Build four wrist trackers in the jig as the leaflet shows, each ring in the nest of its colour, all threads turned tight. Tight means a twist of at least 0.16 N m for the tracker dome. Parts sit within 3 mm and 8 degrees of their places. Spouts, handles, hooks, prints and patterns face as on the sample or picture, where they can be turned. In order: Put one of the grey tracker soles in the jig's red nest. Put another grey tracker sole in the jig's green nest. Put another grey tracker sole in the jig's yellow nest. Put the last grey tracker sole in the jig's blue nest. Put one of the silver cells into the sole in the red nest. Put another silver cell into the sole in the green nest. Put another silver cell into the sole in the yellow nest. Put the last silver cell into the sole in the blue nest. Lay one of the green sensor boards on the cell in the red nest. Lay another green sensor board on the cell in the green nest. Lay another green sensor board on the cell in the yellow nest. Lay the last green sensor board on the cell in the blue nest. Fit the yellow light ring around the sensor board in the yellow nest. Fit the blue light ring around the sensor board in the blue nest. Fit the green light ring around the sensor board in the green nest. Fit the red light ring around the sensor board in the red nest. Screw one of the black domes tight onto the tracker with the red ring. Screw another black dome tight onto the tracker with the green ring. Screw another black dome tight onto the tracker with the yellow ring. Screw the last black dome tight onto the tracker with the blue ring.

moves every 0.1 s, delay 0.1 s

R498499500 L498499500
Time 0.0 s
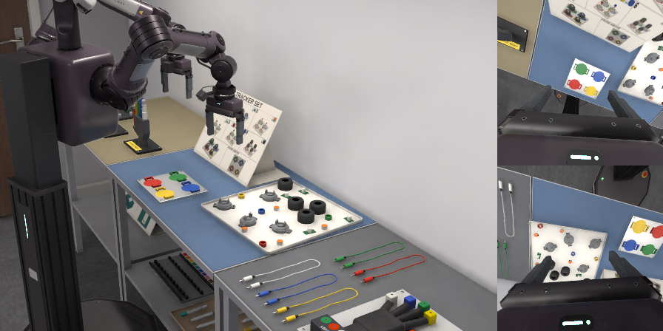C524 R485684712500600500424500565110e441594653 L439675802500600500576500435110e360579801

R498497500 L498497500
R499492500e502493501 L498493500e502494500
R499486500e502486501 L499486500e503487500
R498480500e502481501 L499480500e502482500
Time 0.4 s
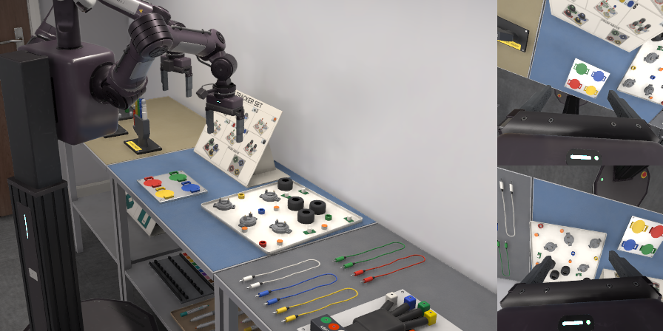C524 R485681712500600500424500565110e441593653 L439673802500600500576500435110e360578800

R498475499e500479501 L498476499e501480499
R498473500e500478501 L498474499e500479498
R498477500e502479501 L498477500e501480499
R499480500e503480501 L498479500e502481500
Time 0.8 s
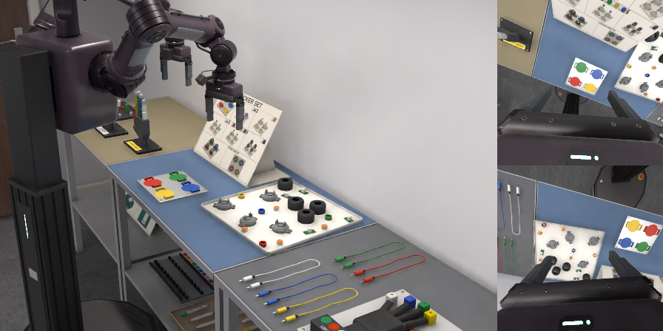C524 R485671712500600500424500565110e440584653 L439663802500600500576500435110e360569800

R499480500e502480501 L499480500e502481500
R498479500e502480501 L499480500e502481499
R498479500e502480501 L498480500e502481500
R498480500e502480501 L498480500e502481500
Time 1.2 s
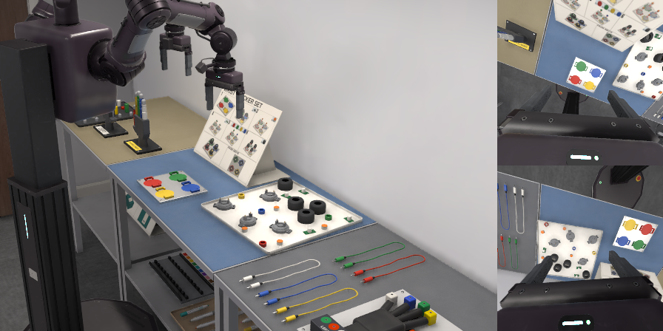C524 R485661712500600500424500565110e440573653 L439653802500600500576500435110e360558800

R498481500e503480501 L498481500e503481500
R498479499e502480501 L498479500e502481500
R499479500e502480501 L498479500e502481500
R499480500e502480501 L498480499e502481500
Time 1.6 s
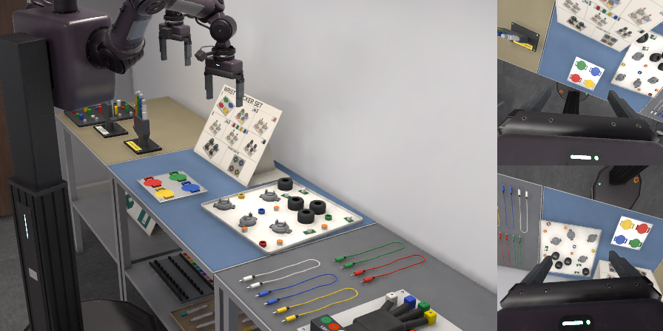C524 R485653712500600500424500565110e440566653 L439645802500600500576500435110e360551800

R498483500e504481501 L498483499e504482501
R498488500e505485501 L498489500e505486501
R498495500
hold
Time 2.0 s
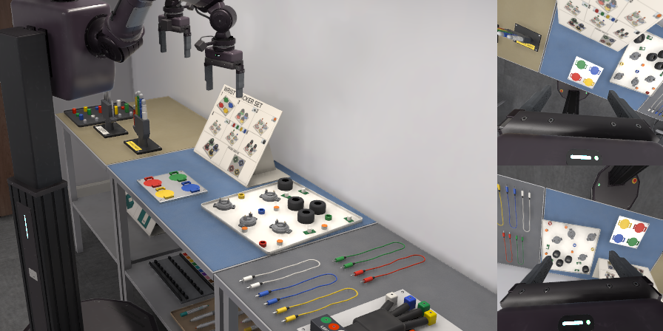C524 R485647712500600500424500565110e441558653 L439639802500600500576500435110e360543801

hold
hold
hold
B500499501
B500493508
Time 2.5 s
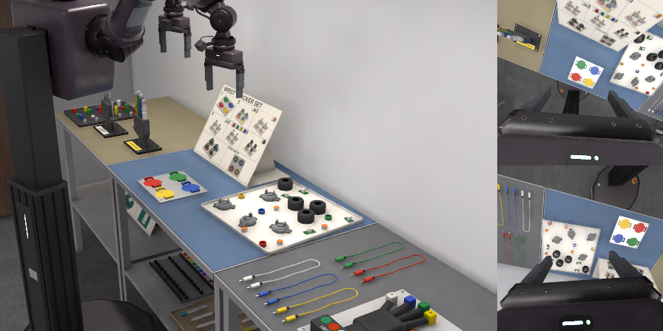C524 R485648712500600500424500565110e441558653 L439639802500600500576500435110e360543801

B501482520
B501471533
B502462542
B502456548
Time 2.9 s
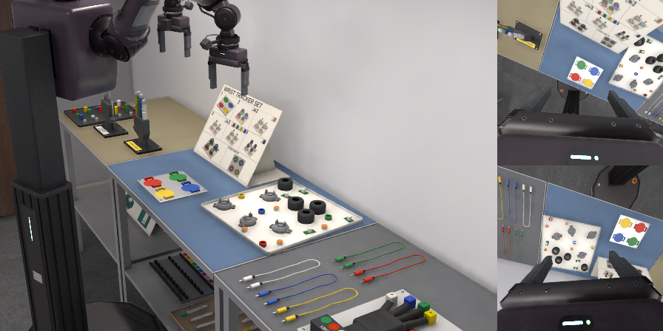C524 R490647716500600500421500561110e450558654 L439639803500600500579500439110e362543796

B503453552
B503454551
L497499501 B502459546
B502467538
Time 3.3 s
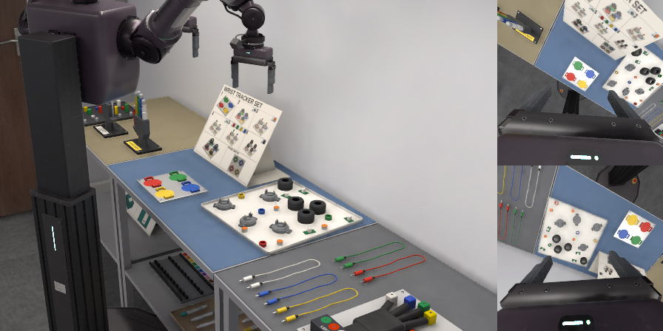C524 R508648723500600500412500548110e477558657 L444639802499600500588501452110e368543784

B501477527
B501488513
hold
hold
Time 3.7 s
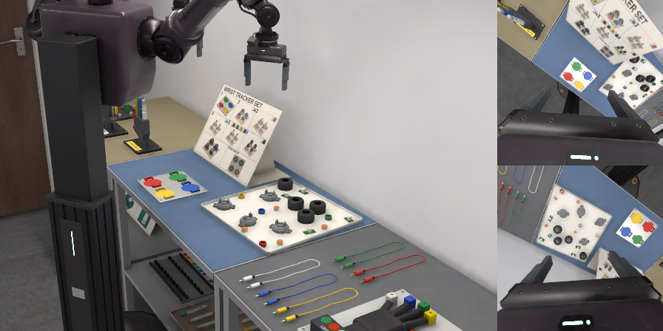C524 R516648730500600500409500540110e491558661 L446639803500600500591500460110e370543779

hold
hold
hold
hold
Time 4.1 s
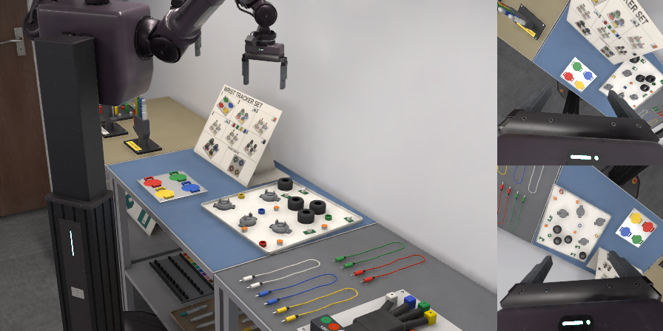C524 R515647730500600500409500541110e490558661 L445639803500600500591500459110e371543779

hold
hold
hold
hold
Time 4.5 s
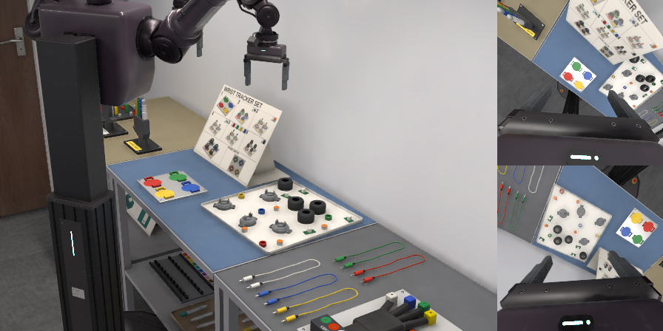C524 R516648730500600500409500541110e491558661 L446639803500600500591500459110e371543779

hold
R500501499500498500500
R500503500500496500500
R500505501501493500500
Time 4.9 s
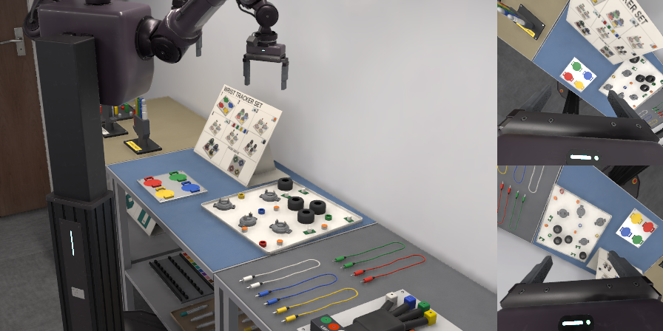C524 R516648730500600500408500539110e491558661 L446639803500600500591500459110e371543779

R500508501501490500500e509507501
R500510501501488500500e511510501
R501512501501485500500e512510502
R502514502501482500500e512510503
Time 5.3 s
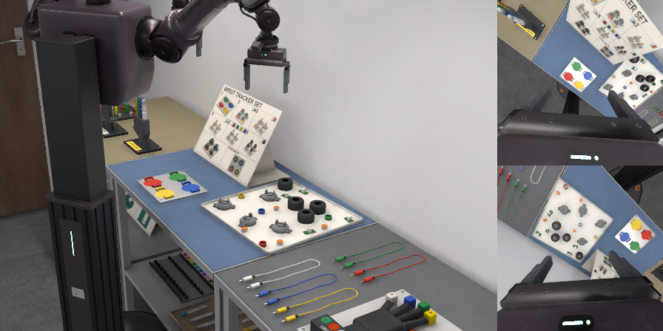C524 R516651731499600501403499526110e493560661 L446639803500600500591500459110e371543779

R501517503501480500500e513512504
R501520503501478499500e514514504
R500521503501476499500e516516504
R499523503501473499500e516517504
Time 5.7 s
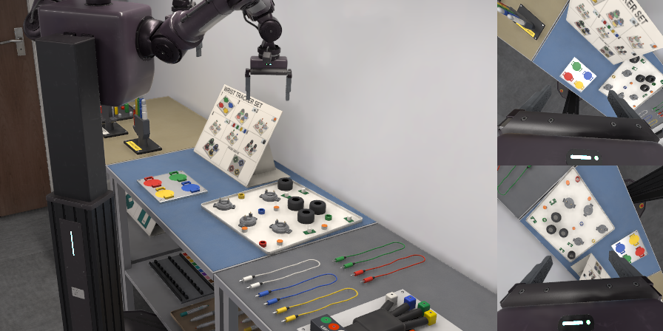C524 R518659732499600502400499496110e498565662 L446639803500600500591500459110e371543778

R498525503501471499500e516519504
R497527503501470499500e516521504
R496528503502469499500e515522505
R494530503501467499500e516524506
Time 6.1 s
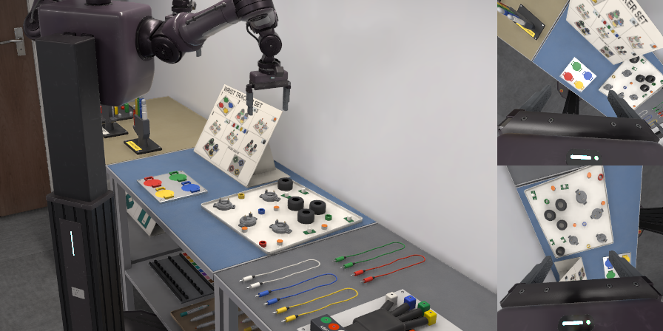C524 R518671734499600503411500455110e505573663 L446639803500600500591500459110e371543779

R492530503501466499500e515525507
R490531503501465499500e514526507
R489531503501464498500e513527507
R487531502501464498500e511527507
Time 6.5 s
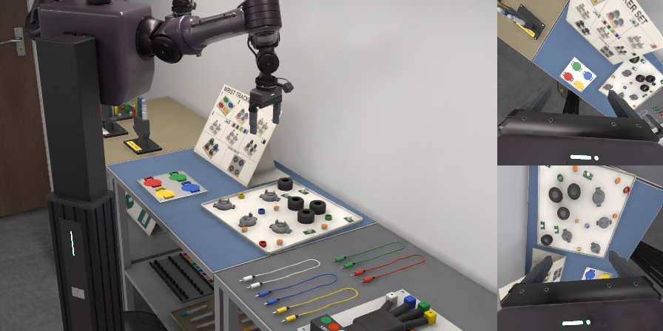C524 R515685735498600504445502417110e511584666 L446639803500600500591500459110e371543779

R485531502500464498500e511527509
R484530502500464498500e510528510
R483530501500464499500e508529508
R481528501500465499500
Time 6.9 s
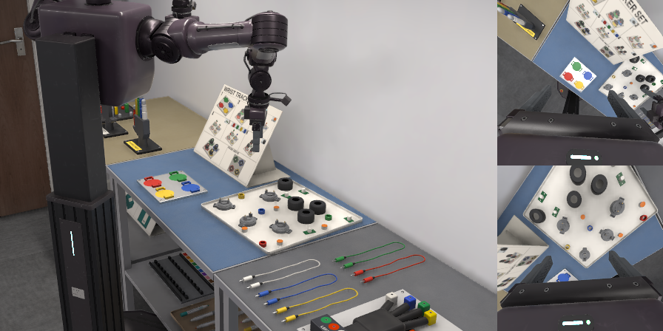C524 R508701737498600503504503400110e516598670 L446639803500600500591500459110e371543778

R480526501500465499500
R479525500500466499500
R480523500500468499500
R480521500500470499500
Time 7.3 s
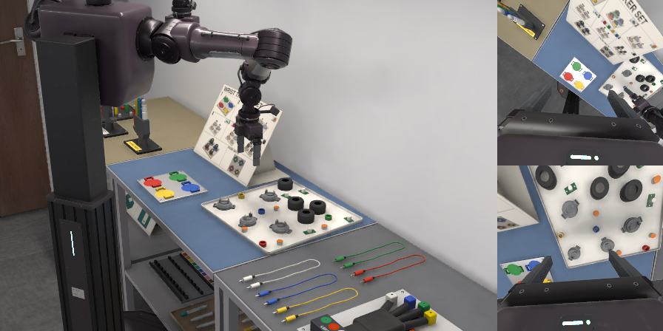C524 R500713737498600501553502415110e518609674 L446639803500600500591500459110e371543778

R480519500500471499500
R481517500500473499500
R483515499500476499500e500515509
R484513499500478499500
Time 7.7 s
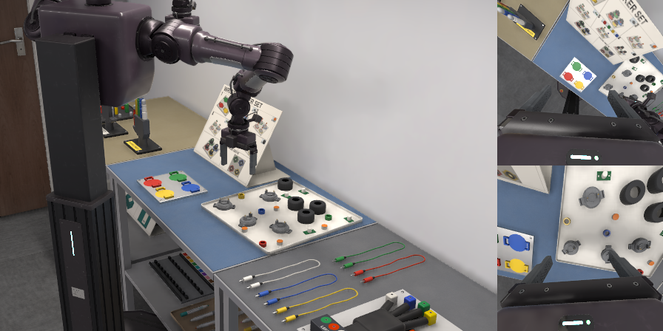C524 R493720737499600500581501441110e518617676 L446639803500600500591500459110e371543778

R485510500501480499500
R486509499500483500500
R488507499500486500500
R491505499500490500500
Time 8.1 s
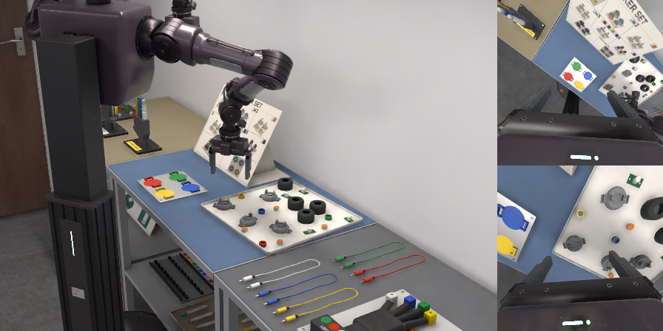C524 R486726737500600500596500471110e518622679 L446639803500600500591500459110e371543779

R493503499500493500500
R496502500500496499500
R498500500500498499500
hold
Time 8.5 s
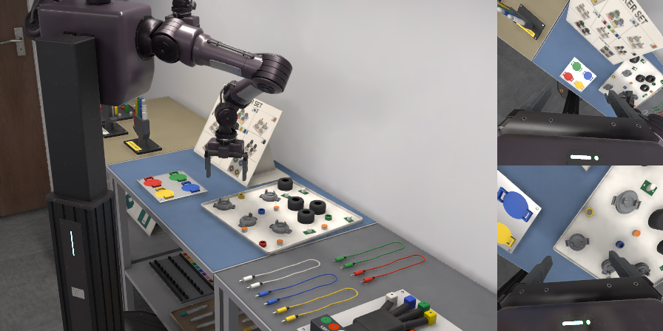C524 R484728737500600500598500480110e518624680 L446639803500600500591500459110e371543779

hold
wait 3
R498499499
hold
R498499499
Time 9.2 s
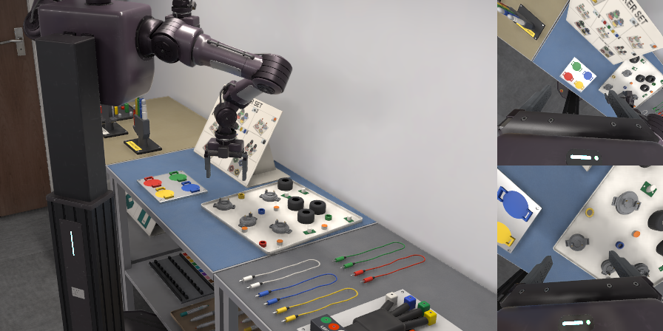C524 R484727737500600500598500481110e518624680 L446639803500600500591500459110e371543779

hold
hold
R498507500500500500460 L499487499
R497515500500500500460 L499477499
R496524500500500500460 L498482499
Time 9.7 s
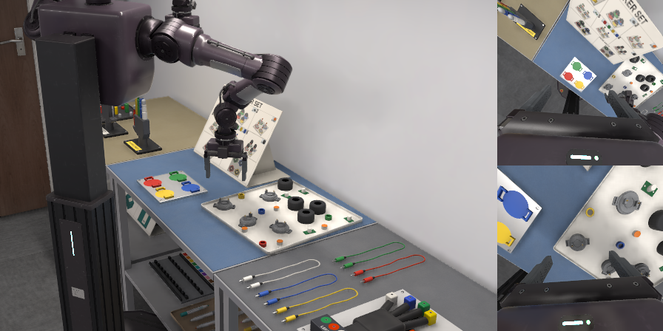C524 R484729737500600500598500481110e518625680 L446637803500600500591500459110e371543778

R495529501 L498493499
R496524501
R497514500501500500460
R498506499500500500460
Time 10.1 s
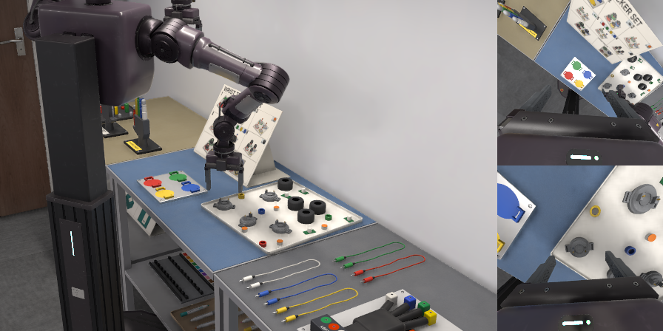C524 R483740738500600500598500481089e516632682 L446633803500600500591500459110e370541776

R498501499500500500468
R499499500
hold
hold
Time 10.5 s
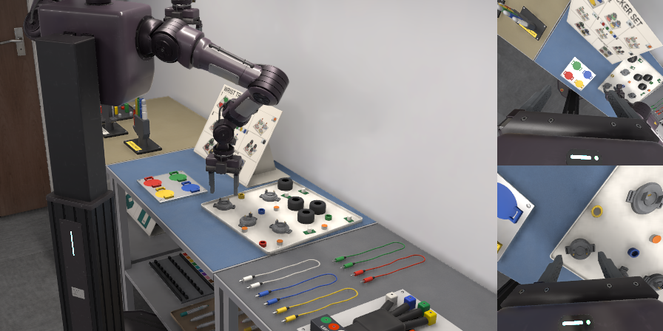C524 R482741738500600500598500481054e516633682 L446633803500600500591500459110e370541776

hold
hold
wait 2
L497499498
L496499498
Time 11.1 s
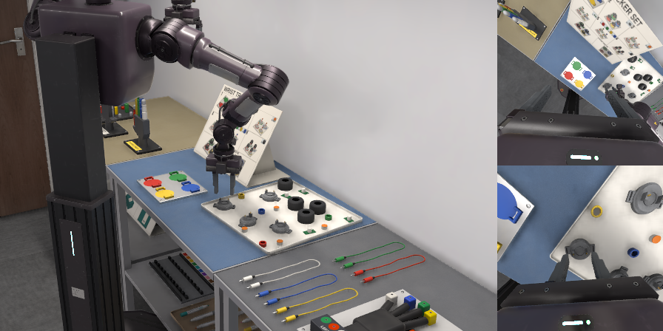C524 R482741738500600500598500481043e516633682 L446633803500600500591500459110e370541776

hold
hold
L499499500
hold
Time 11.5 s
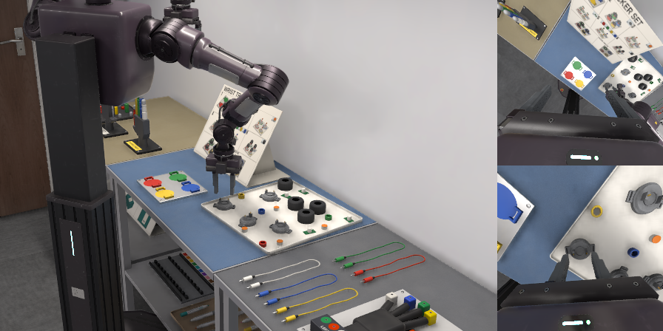C524 R482741738500600500598500481043e516633682 L445633802500600500591500459110e369541776

hold
hold
hold
R499504499
R498509499
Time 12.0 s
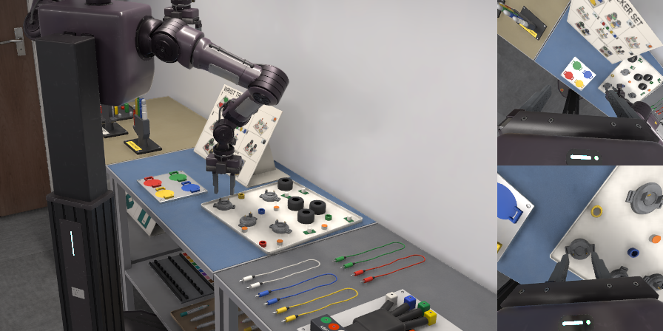C524 R482742738500600500598500481043e516633682 L445633803500600500591500459110e369541776

R498514499
R499515499
R499512499
R499507499
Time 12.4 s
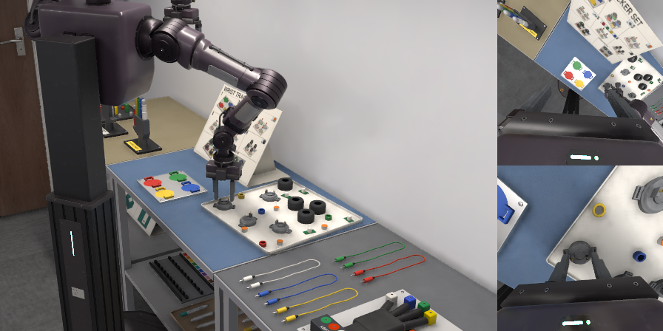C524 R482748737500600500598500481043e514636683 L445633803500600500591500459110e369541776

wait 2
R499499500500500500460
R499499500500500500460
R499500500500500500460
hold
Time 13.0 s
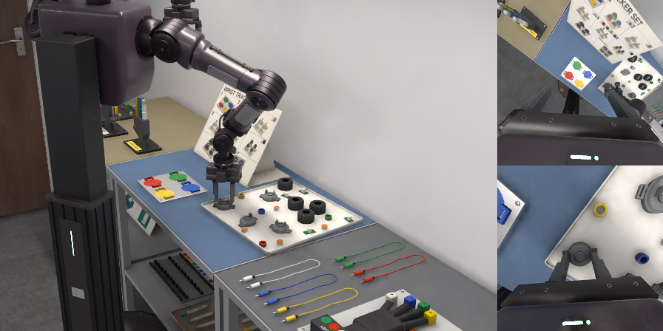C524 R482749737500600500598500481043e514637683 L445633803500600500591500459110e369541776

hold
R499499499500500499467
hold
hold
